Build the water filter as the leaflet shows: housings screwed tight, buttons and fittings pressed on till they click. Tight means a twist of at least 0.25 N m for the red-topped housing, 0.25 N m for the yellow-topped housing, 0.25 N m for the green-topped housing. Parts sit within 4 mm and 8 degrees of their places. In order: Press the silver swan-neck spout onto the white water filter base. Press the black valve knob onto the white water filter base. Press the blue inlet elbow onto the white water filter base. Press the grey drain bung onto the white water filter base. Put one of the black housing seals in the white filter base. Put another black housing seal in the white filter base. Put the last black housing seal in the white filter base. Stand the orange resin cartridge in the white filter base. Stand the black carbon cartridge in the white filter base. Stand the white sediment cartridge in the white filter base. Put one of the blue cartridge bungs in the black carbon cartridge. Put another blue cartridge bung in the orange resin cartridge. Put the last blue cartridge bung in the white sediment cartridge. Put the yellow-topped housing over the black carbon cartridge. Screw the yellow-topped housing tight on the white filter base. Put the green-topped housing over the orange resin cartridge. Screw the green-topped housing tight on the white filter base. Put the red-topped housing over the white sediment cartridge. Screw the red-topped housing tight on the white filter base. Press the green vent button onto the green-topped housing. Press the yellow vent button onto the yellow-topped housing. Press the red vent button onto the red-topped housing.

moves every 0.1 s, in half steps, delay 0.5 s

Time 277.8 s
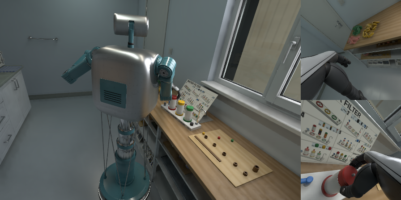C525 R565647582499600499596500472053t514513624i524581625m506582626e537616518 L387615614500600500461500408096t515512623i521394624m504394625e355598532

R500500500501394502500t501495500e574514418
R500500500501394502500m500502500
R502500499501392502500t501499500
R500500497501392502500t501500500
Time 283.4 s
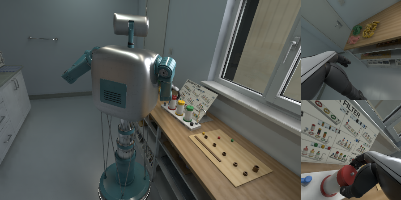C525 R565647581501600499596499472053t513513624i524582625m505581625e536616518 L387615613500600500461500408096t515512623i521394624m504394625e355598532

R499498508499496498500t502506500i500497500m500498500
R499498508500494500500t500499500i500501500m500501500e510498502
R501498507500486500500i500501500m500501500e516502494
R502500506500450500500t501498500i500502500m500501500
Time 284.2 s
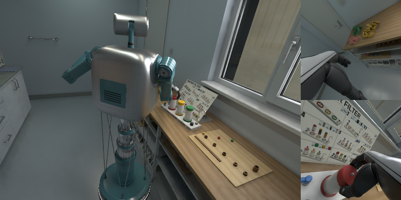C525 R565647582501600499597499476056t514511624i523583626m505582626e538616517 L387615614500600500461500408096t515512623i521394624m504394625e355598532

R498502501500386503500t500499500
R498500501500388503500m501500500e592466442
R498500501500388503500i501500500
R500500500500386503500
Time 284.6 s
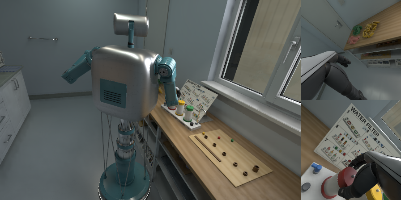C525 R566647583501600499589499546065t515507624i523587626m505586626e551620502 L387615614500600500461500408096t515512623i521394624m504394625e355598532

R502500499500386503500
R503500500500388503500e548450525
R504500502498388504500
R503498503498388504500
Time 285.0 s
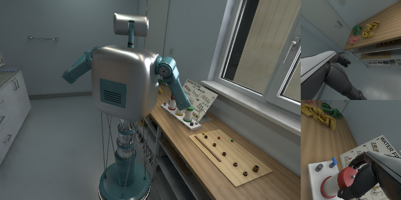C525 R565647583502600499525500597067t515506624i523587626m506587626e569614489 L387615614500600500461500408096t515512623i521394624m504394625e355598532

R501496502500388503500
R498498501500388503500
R498498501498388501500
R500498503498386501500
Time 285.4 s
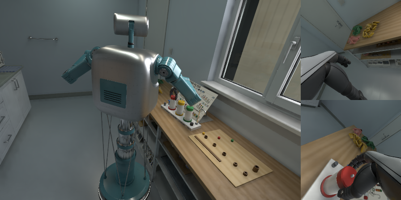C525 R565647583501600499445502584066t515506624i524587626m507587626e580603494 L387615614500600500461500408096t515512623i521394624m504394625e355598532

R501498502499394498500
R500496500499434498500
R499498498499476498500
R502500499
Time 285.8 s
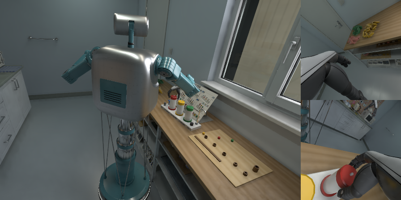C525 R565647583500600500401500517066t515506624i524587626m507587626e577595514 L387615614500600500461500408096t515512623i521394624m504394625e355598532

R502500499499500498500
Rt500503500i500498500m500497500
R500500500499502498500t500505500i500496500m500495500
R500500500500504500500t500505500m500495500
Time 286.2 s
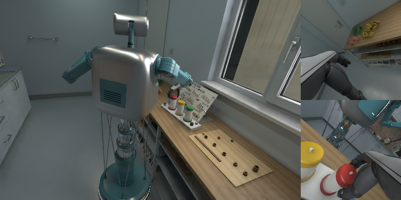C525 R565647583500600501406500467066t515506624i524587626m507587626e569587529 L387615614500600500461500408096t515512623i521394624m504394625e355598532

R500500500500504500500t500505500i500496500m500495500
R500500500500504500500t500504500i500501500m500496500
R501500502500506500500t500499500i499500500m500499500
R501500502500512500500t500509500i499496500m500495499
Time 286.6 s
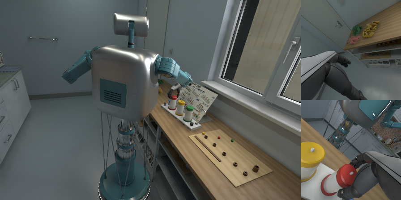C525 R565647583501600500406500467062t515508624i524585626m507585626e569587529 L387615614500600500461500408096t515512623i521394624m504394625e355598532

R503502500500548500500t501522497i499488499m500489497
R504502499502588499500t503534492i499482498m499483495
R503502497502608499500t503529493i499485498m499485496
R503502497501612502500t503527494i498485498
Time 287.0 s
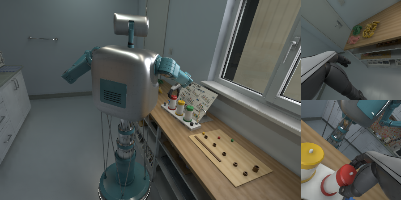C525 R565647583500600500405500470056t515512624i524585626m507582626e570587528 L387615614500600500461500408096t515512623i521394624m504394625e355598532

R500502497501614502500t502522496i499487499m500488498
R500502497502614499500t502517497i499490499m500490498
R499502498502612499500t502513498i499493499m500493499
R497502497503612500500t502510499i499495500m500495500
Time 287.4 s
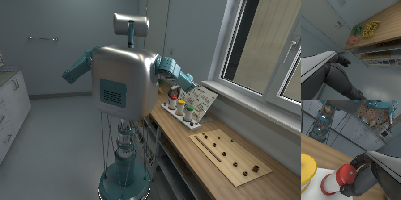C525 R566647583502600500403502524051t515515624i524582625m506580625e577596512 L387615614500600500461500408096t515512623i521394624m504394625e355598532

R497500497503612500500t502508499i500497500m500497500
R496500498502612499500t502508500
R496502501502612499500
R496500501502612499500t503511499i499496500m500495499
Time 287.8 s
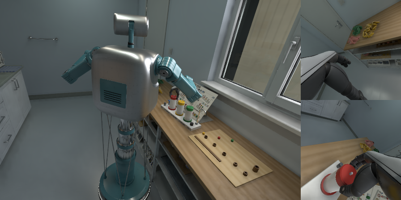C525 R566647582502600499452502588052t514513624i524581625m506579625e580603492 L387615614500600500461500408096t515512623i521394624m504394625e355598532

R496500501502614499500t504515499i499495500m500495499
R494500502500614497500t504517498m500494499
R495500504500614497500t504516498
R494500505500612497500t504515498m500495499
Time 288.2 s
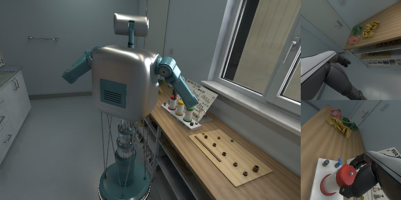C525 R567647582501600499531501595053t514512624i524581625m506579625e571613489 L387615614500600500461500408096t515512623i521394624m504394625e355598532

R495498507500612497500t505515499
R497498508500606497500t506514499e416474590
R495498507500566497500t507513499i500496499e439478561
R497498505499524498500m500496499e471488525
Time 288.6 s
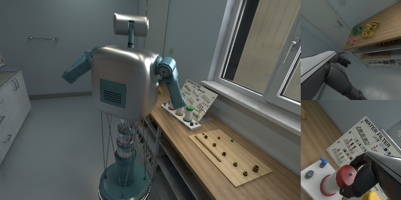C525 R566647581500600499591501541052t513512624i523581626m506578625e553620501 L387615613500600500461500408096t515512623i521394624m504394625e355598532

R500498506499504498500t507512499m500495499
hold
R501500502500500500500
hold
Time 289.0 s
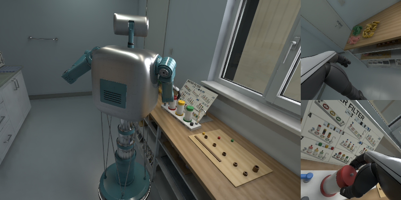C525 R565647581499600499596500473052t512513624i523581626m506579625e537616517 L387615614500600500461500408096t515512623i521394624m504394625e355598532

hold
R500500503
Rt504510499i499496500
R500500506499498498500t501504500i500498500m500498500
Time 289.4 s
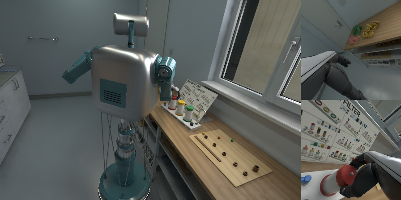C525 R565648581499600499596500471053t514513624i523582625m506579625e536616518 L387615614500600500461500408096t515512623i521394624m504394625e355598532

R502498509500496497500t499500500i500501500m500501500
R502498509500494497500t500499500e511498501
R500498506500490500500t501498500i500502500m500502500e515500495
R500500503500458500500t501498500i500503500m500502500e526514469
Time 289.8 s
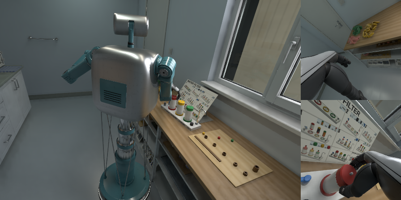C525 R565648580499600499596500471053t515513624i523582625m506579625e536616517 L387615614500600500461500408096t515512623i521394624m504394625e355598532

R501500502500418500500t501496500i500505500m500505500
R501502502498394501500t501496500m501507500
R501500502498388501500m501505500e576512416
R500500503500386500500
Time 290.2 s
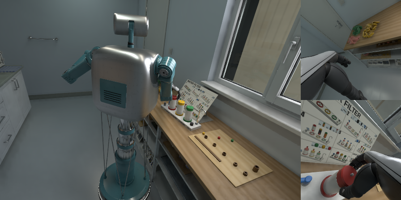C525 R565647581500600499597499475057t514510624i523583625m505581626e538616517 L387615614500600500461500408096t515512623i521394624m504394625e355598532

R500502503500386500500
R498502501500388503500
R497500500500388503500
R500498500500386503500
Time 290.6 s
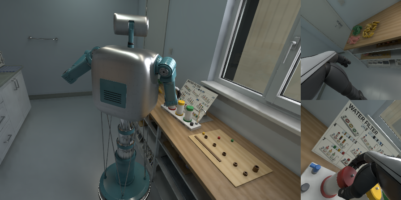C525 R566647582501600499590499543066t515506624i523587625m506588626e550620502 L387615614500600500461500408096t515512623i521394624m504394625e355598532

R503500500500388503500
R503500500500388503500
R504498502498388501500
R503498503498388501500
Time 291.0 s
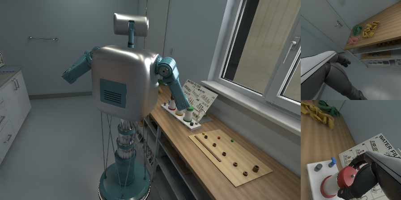C525 R565647582502600499529500596067t515506624i523588625m506588626e568615489 L387615614500600500461500408096t515512623i521394624m504394625e355598532

R501498502498388504500
R500498503497388503500
R500498503498388501500
R498498501498386501500
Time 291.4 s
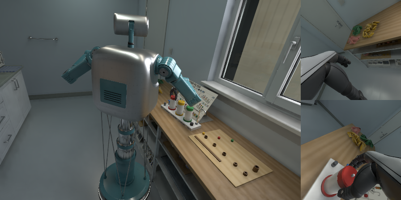C525 R565648582502600500449501586067t515506624i523588625m506588626e580603492 L387615614500600500461500408096t515512623i521394624m504394625e355598532

R500496500497390500500
R500494500497424500500
R500496500499468498500
hold
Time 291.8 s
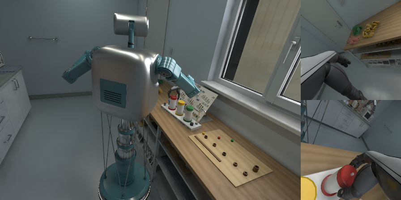C525 R565648583501600500402501521067t515506624i523588625m506588626e578595512 L387615614500600500461500408096t515512623i521394624m504394625e355598532

hold
R500500500499502498500t500502500i501498500m500498500
R498500501499504498500t500506500i501494500m500495500
R500502500500506500500i500494500
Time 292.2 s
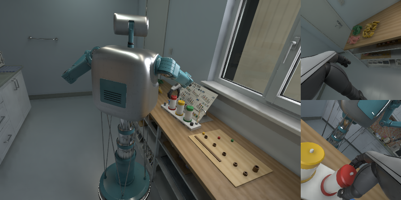C525 R565647583500600501406500466067t515506624i523588625m506588626e570587528 L387615614500600500461500408096t515512623i521394624m504394625e355598532

R502502499500506500500t500505500i500494500m500495500
R502500499500504500500t500504500i500499500m500495500
R501500502500512500500t500506500i500496500m500497499
R501502502500546500500t501521497i499489499m500491497
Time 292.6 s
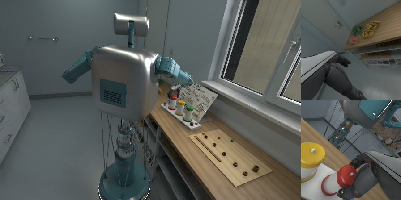C525 R565647583501600500405501467063t515508624i524585625m506586626e570587528 L387615614500600500461500408096t515512623i521394624m504394625e355598532

R503502500502584499500t503533493i498482498m500484496
R502500499502602499500m500486497
R502500499502606499500t503529494m500486497
R500502500501608502500t502525495i498485499m500488498
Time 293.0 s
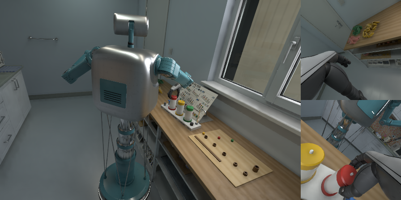C525 R565647583501600500404501473056t515512624i524583625m506582626e571588526 L387615614500600500461500408096t515512623i521394624m504394625e355598532

R499502498503608500500t502521497i498488499m500490499
R499502498502606499500t502517497i498490499m500493499
R499502498502606499500t502513498i498492499m500495499
R497502500503606500500t502511499i499494500m500496500
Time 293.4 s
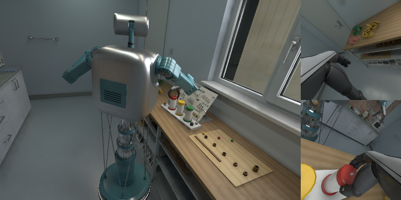C525 R566647582502600499408503539052t515514624i525582625m506580625e579598507 L387615614500600500461500408096t515512623i521394624m504394625e355598532

R497500500502606499500t502510500m500497500
R497500500502606499500t502512499m500496499e437554504
R498500501502608499500t503514499i499493500m500495499
R497500503502608499500t503517498i499492499m500494499
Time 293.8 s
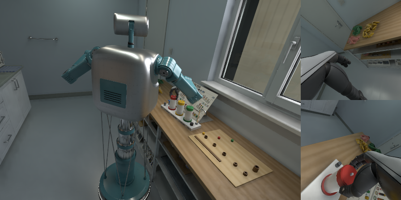C525 R566647582502600498463502593053t514512624i524581625m506580625e580604490 L387615614500600500461500408096t515512623i521394624m504394625e355598532

R497500503500608497500t503518498
R497500503500608497500i499492499
R497500503500606497500t504517498
R497500503499606498500e427492584
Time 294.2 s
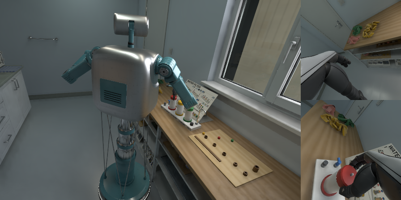C525 R566647582500600499540501592054t514512625i524581626m506580625e569614489 L387615614500600500461500408096t515512623i521394624m504394625e355598532

R498498504499608498500
R501496507500608497500t505515498i499493499m500495499e411470592
R500496506500600497500e392462590
R495498504499562498500i499495499m501496499
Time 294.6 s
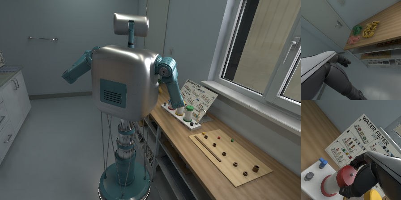C525 R566648581500600499593501537053t513512624i524580625m506580625e551620502 L387615614500600500461500408096t515512623i521394624m504394625e355598532

Rt507515499
Ri499493500
Rt506514499
R500500500500500500500
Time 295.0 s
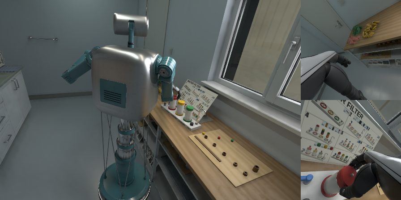C525 R566648581499600500592501461053t512511624i524580625m505579625e533614521 L387615614500600500461500408096t515512623i521394624m504394625e355598532

hold
hold
hold
R500498506499496498500t503513499i499494499m500496499
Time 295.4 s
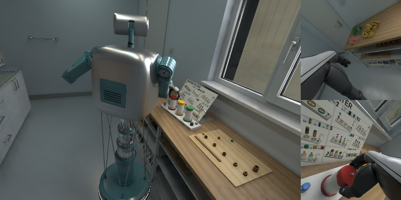C525 R565648581499600499588500452054t514512624i524581626m506580625e530613523 L387615614500600500461500408096t515512623i521394624m504394625e355598532

R501498507t501505500i499497500m500498500
R501498507499494498500t500499500i500501500m500501500
R501498507500486500500t500499500
R502498506500452500500t501498500i501502500m501502500e545522464
R501500502498416501500t501498500i500503500m500502500e583532431
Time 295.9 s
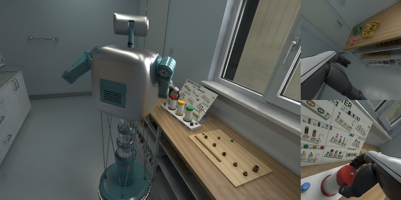C525 R565648581499600500588500452054t516512624i524581626m506580625e530613523 L387615614500600500461500408096t515512623i521394624m504394625e355598532

R499504498496396501500t500496500i500505500m500505500
R497504500497392503500t500496500e573522416
R496502501498392501500t499496500
R498500501498392501500t499499500
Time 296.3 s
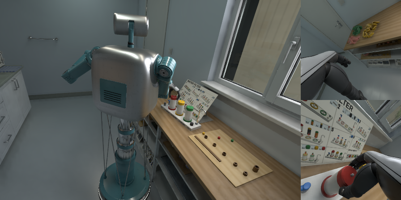C525 R565647582500600500592500460057t515510624i524582626m506582626e534615520 L387615614500600500461500408096t515512623i521394624m504394625e355598532

R498502501500392503500
R498502501500392503500t500501500e587472439
R497500500500392503500
R500500500500392503500
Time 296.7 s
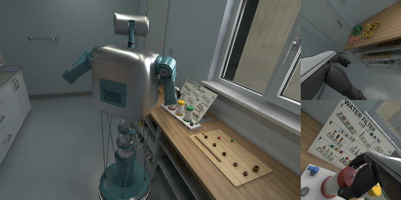C525 R566648582501600499594500533066t516506624i524587626m506587626e550620502 L387615614500600500461500408096t515512623i521394624m504394625e355598532

R502500499500392503500
R503498500500392503500
R504498502500394503500
R504498502500394503500e517466554
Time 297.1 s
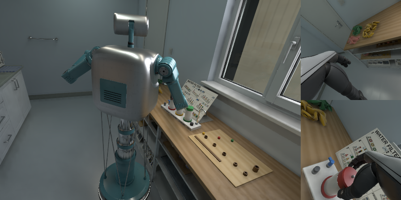C525 R565648583501600499543500590067t515505624i524587626m506587626e568615490 L387615614500600500461500408096t515512623i521394624m504394625e355598532

R501498502500392503500
R498498501500392503500
R500498503498394501500
R500498503498392501500
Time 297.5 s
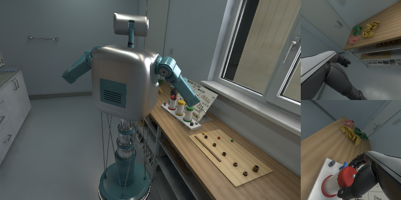C525 R565648582501600499466502594067t515506624i524587626m506587626e580603491 L387615614500600500461500408096t515512623i521394624m504394625e355598532

R500498503498392501500
R500498500497400500500
R500496500499438498500
R500496500499476498500
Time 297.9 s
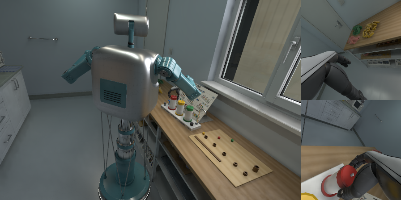C525 R565648582501600500409501542067t515506624i524587626m506587626e579597509 L387615614500600500461500408096t515512623i521394624m504394625e355598532

hold
hold
hold
hold
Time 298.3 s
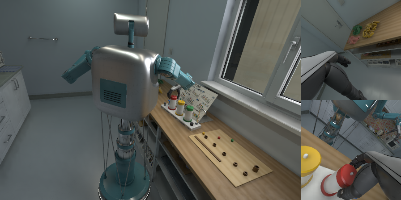C525 R565648583500600500404500471067t515506624i524587626m506587626e570587528 L387615614500600500461500408096t515512623i521394624m504394625e355598532

R500500500500502500500t500505500i500496500m501495500
R500500500500504500500
R502502499500506500500t500505500i500496500m500495500
R500502500500506500500t500504500i500496500m500495500
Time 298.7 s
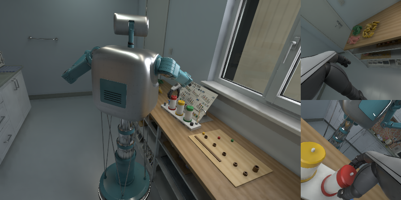C525 R565647583500600500406500466067t515506624i524587626m506587626e569586529 L387615614500600500461500408096t515512623i521394624m504394625e355598532

R500500500t500504500i500501500m500499500
R500500500500512500500t500501500i499500500
R501502502502546499500t501514498i499493499m500493498
R503502500502584499500t502527495i499486498m499486496
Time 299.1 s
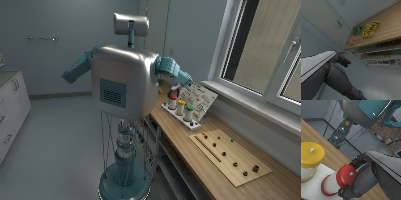C525 R565647583500600500405500468059t515509624i524584626m507583626e569587528 L387615614500600500461500408096t515512623i521394624m504394625e355598532

R503500497500602500500t503535492i499482498m499483496
R500500497501608502500t503529494i499485498m499487497
R500500497501608502500t504526495
R499500498501608502500t504521497i499489499m500490498e520526404
